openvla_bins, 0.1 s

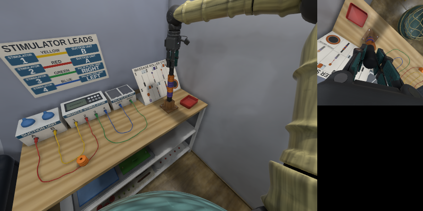R 82 -256 709, 0 76 65, -54 55 -64, 28. Head -9 40. Camera 616, 0 -76 -65

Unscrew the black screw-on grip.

128 128 128 128 96 101 42 128 128
